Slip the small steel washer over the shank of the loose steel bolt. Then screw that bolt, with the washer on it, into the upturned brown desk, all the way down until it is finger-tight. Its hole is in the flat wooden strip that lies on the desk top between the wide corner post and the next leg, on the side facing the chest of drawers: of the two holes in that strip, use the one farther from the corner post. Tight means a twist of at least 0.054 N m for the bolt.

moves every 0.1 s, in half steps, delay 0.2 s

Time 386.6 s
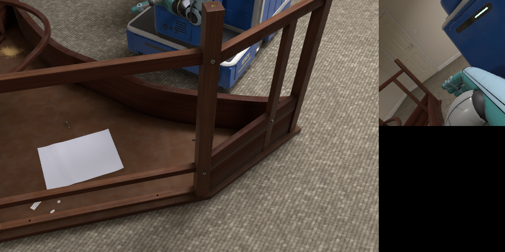C547 R456704597403525504503496600114t518487647i525624648m505625649r485625645l467623622e513588553

hold
Rm500498500
Ri497500500m500477498r500488501l500497501
Ri495500500m500448482r500451492l502474508
Ri494500499m502437454r502431465l507437495
Rm503456450r503443437l509429461
Ri498502499m502482466r503475446l506456446
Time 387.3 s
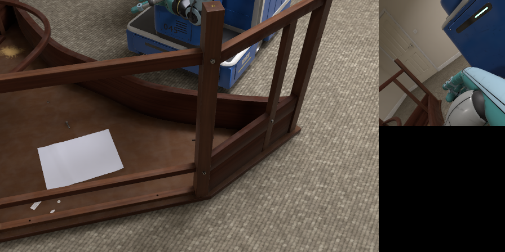C547 R456704597403525504503496600098t518487647i521623648m504582638r485589642l468605629e513588553

Rl501489459
Rm500498492l500501485
Ri499500500m500500494r500500498l501501494
R493520482484508502500t500503501i500496500l501501496
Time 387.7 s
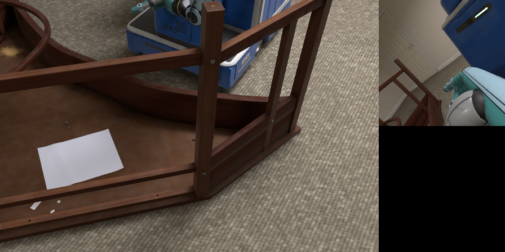C547 R456704597403525504503496600081t518487647i518621649m507552594r488548580l474545576e513588553

R484554454461520508500t500507501i500493500
R470592421434534514500t500510501i500491500
R456620400418546517500t500511500i500491500
R441632391411556517500t500510500i500490500
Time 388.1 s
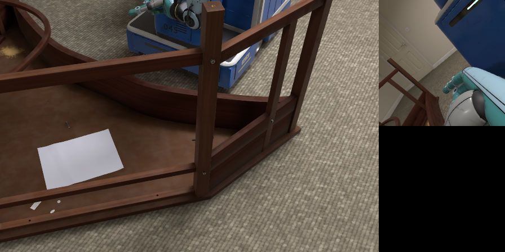C547 R455709593403523507509508599073t518493648i518614649m507552588r488548579l475547571e510588552

R428640394411564517500t500510500i500489498
R419644406414570515500t500510500i500489492
R413648416419574514500t500510495i500490486
R412654435421578510500t500510488i501491483
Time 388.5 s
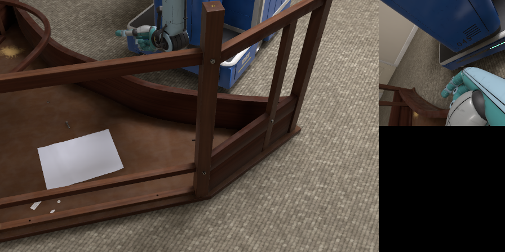C547 R445731576407520529535556575052t518506648i518600648m507552588r488548579l475547571e492597549

R413660452425582506500t500509484i501492489
R422660470427586502500t501507485i502491495
R435660483429590501500t501508491i501490499
R450650489432594501500t501509496i501495500
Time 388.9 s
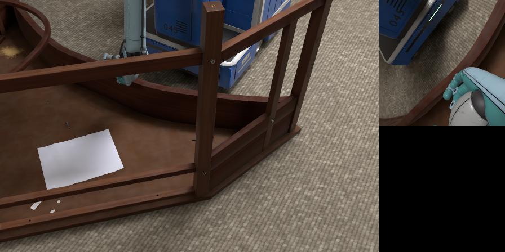C547 R431758567426533558553582521032t519520634i519587630m507552588r488548579l475547571e469610551

R461640490433596502500t501510499i501495500
R468624485435598506500
R468608482441600509500t500502500i500497500
R461592477444604514500t500501500
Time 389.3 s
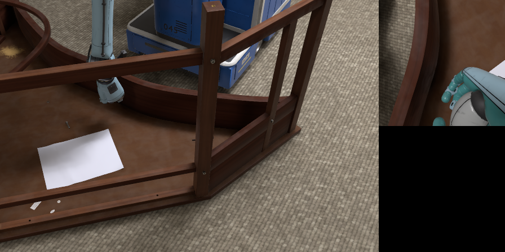C547 R425785565463558573546580460017t520531628i521579630m507552588r488548579l475547571e448623560

R452576475448606516500t501502500
R441564478453606517500t500502500
R430552479455606521500t500502499i500496499m500500499r500500499l500500499
R420542490459608522500t500501500i500499500m500500501r500499500l501500500
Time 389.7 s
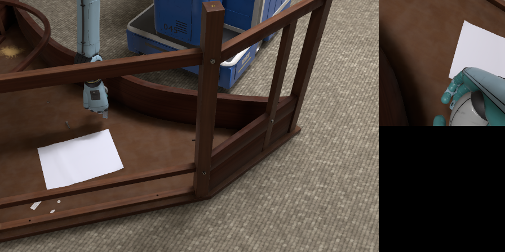C547 R420801560500578563502563422013t521533628i521577630m507552588r488548579l475547571e435633571

R408532497463610524500t500502499i500498499m501500500r500500499l501500500
R398522507466610525500t500501500i500501500m500500501r500500501l500500501
R390514519470610527500
R387506534471610528500
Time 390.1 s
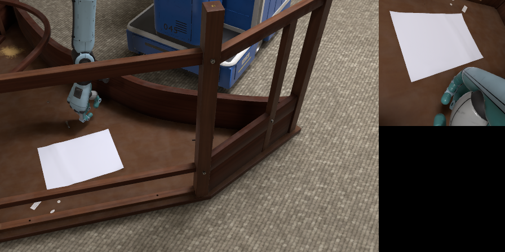C547 R407809557522591535445542427010t521535627i521576629m508552588r488548578l475547571e432640584

R383502550473610530500
R384496567472610532500l500500499
R386490581476608534500
R396484591479602535500
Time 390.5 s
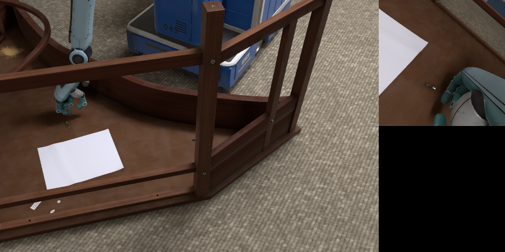C547 R387811561521598504406521472010t521536628i521576629m507552589r488548579l474547572e431646595

R407480595482594532500l501500500
R426480593485582530500e497516522
R441480586488572527500
R462484564493552521500
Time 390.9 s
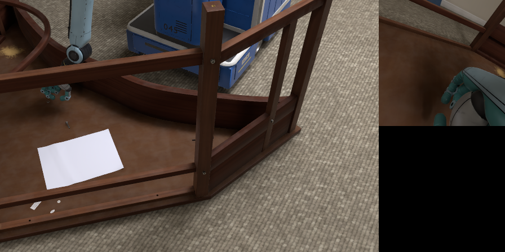C547 R368808575499599484404504528010t521536628i521576629m507552589r488548579l475547571e429648601

R482492538
hold
R500500503502502503500
hold
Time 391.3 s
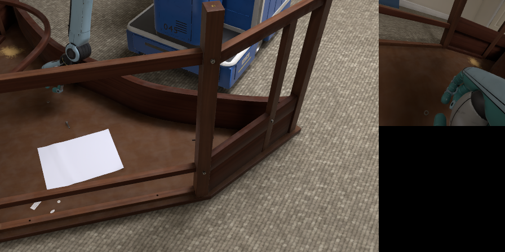C547 R361806585484597482416496554010t521536628i521576629m507552589r488548579l475547571e428650604

hold
R494520489
R487542480
R483552475
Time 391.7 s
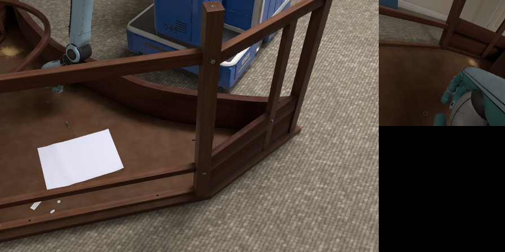C547 R360806585483597483416495554010t521536628i521576629m507552589r488548579l475547571e428651604

R484546477
R486534483
R490526488
R495516494
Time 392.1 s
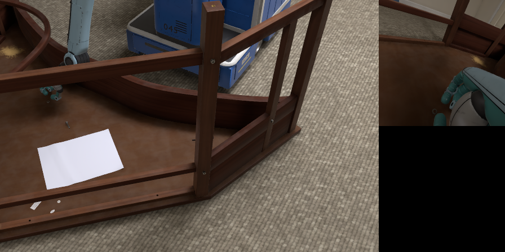C547 R358814581483597483416495554010t521536628i521576629m507552589r488548579l475547571e428659602

hold
hold
hold
R497508502
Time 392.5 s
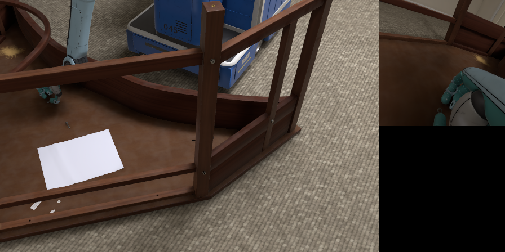C547 R357816580483597483416495554010t521536628i521576629m507552589r488548579l475547571e428663602

R492514506
R491520507
R491516507
R491512505
R494510505
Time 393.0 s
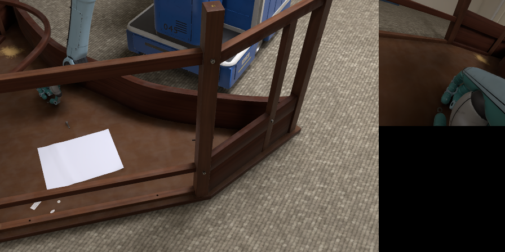C547 R356818581483597483416495554010t521536628i521576629m507552589r488548579l475547571e428665602

hold
R498504501
Rt500500501
hold
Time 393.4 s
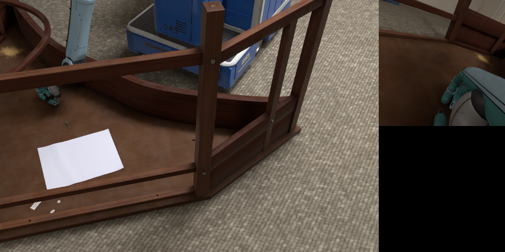C547 R355820581483597483416495554010t520536627i521576629m507552589r488548579l475547571e427667603

Rt500499502
hold
hold
R501508502
R501510502
R500512503
hold
hold
Rt501500503
hold
hold
R501508502
R501504502
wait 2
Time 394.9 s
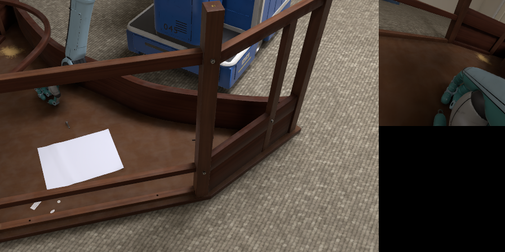C547 R355820582483597482416495554011t521535628i521576629m507552589r488548579l475547571e427667603

hold
R500502500
R499500498
hold
Rt500499501
R499502498
R499504498
hold
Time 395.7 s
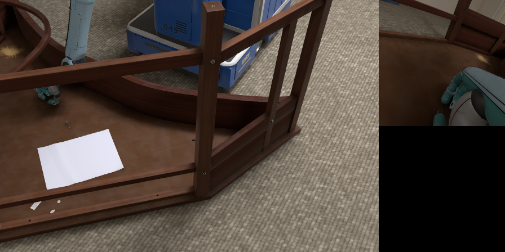C547 R355819581483597483416495554010t521536629i521576629m507552589r488548579l475547571e427666603

Rt500499500
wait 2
Rt500503500i500497500
Rt500504500i500495500
hold
Rt500503500i501495500
Ri501495500
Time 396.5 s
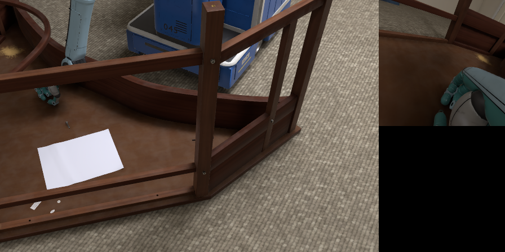C547 R354820581483597482416495554006t521538628i521573630m507552588r488548579l475547571e427667603

Ri501495500
Rt500502500i500495500
Rt500503500i500495500
Rt500504500i501495500
